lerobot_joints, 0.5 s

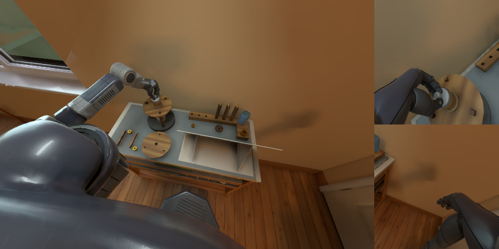R joints 86 57 -37 82 61 -95 -30, 392 -572 301, 0 0 -100, 100 0 0, 96, tips 15 -12 123, 21 106 124, 4 106 125, -13 107 122, -28 104 102. L joints 80 71 -82 94 63 -63 15, 513 403 241, 1 -2 -100, -100 -4 0, 6, tips 15 -38 124, 23 -59 125, 6 -58 124, -10 -43 56, -22 -41 51. Torso joints 654. Base. Head 23 55. Camera 99 28 724, 53 23 -82, 39 -92 0
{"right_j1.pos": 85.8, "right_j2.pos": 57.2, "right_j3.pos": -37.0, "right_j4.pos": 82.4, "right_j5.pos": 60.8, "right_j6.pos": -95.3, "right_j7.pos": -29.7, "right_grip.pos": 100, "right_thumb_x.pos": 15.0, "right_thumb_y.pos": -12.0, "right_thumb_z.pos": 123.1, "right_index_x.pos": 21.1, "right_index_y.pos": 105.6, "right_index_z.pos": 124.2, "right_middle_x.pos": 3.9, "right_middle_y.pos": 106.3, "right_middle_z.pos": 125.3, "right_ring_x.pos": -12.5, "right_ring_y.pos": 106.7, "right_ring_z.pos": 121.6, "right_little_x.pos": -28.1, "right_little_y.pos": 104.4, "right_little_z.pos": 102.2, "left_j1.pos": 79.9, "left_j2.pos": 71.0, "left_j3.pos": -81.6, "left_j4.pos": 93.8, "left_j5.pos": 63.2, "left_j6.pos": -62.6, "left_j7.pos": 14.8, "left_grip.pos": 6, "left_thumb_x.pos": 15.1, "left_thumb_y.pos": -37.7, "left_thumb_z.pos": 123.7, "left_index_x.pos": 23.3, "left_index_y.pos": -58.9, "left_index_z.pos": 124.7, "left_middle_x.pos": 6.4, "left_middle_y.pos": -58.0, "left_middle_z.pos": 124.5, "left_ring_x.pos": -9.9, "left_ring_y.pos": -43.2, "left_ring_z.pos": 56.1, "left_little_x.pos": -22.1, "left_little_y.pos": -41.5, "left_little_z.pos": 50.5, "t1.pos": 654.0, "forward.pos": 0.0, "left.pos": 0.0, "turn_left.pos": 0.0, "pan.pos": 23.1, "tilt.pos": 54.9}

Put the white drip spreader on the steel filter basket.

{"right_j1.pos": 85.8, "right_j2.pos": 57.2, "right_j3.pos": -37.0, "right_j4.pos": 82.4, "right_j5.pos": 60.8, "right_j6.pos": -95.3, "right_j7.pos": -29.7, "right_grip.pos": 100, "right_thumb_x.pos": 14.9, "right_thumb_y.pos": -12.0, "right_thumb_z.pos": 123.1, "right_index_x.pos": 21.1, "right_index_y.pos": 105.6, "right_index_z.pos": 124.3, "right_middle_x.pos": 3.9, "right_middle_y.pos": 106.3, "right_middle_z.pos": 125.3, "right_ring_x.pos": -12.6, "right_ring_y.pos": 106.7, "right_ring_z.pos": 121.6, "right_little_x.pos": -28.2, "right_little_y.pos": 104.3, "right_little_z.pos": 102.2, "left_j1.pos": 79.9, "left_j2.pos": 70.9, "left_j3.pos": -81.7, "left_j4.pos": 93.8, "left_j5.pos": 63.1, "left_j6.pos": -62.5, "left_j7.pos": 14.8, "left_grip.pos": 22, "left_thumb_x.pos": 14.9, "left_thumb_y.pos": -26.7, "left_thumb_z.pos": 123.7, "left_index_x.pos": 23.6, "left_index_y.pos": -68.9, "left_index_z.pos": 125.0, "left_middle_x.pos": 6.3, "left_middle_y.pos": -67.6, "left_middle_z.pos": 124.7, "left_ring_x.pos": -10.0, "left_ring_y.pos": -43.3, "left_ring_z.pos": 57.6, "left_little_x.pos": -21.8, "left_little_y.pos": -41.5, "left_little_z.pos": 50.4, "t1.pos": 653.9, "forward.pos": 0.0, "left.pos": 0.0, "turn_left.pos": 0.0, "pan.pos": 23.1, "tilt.pos": 54.9}
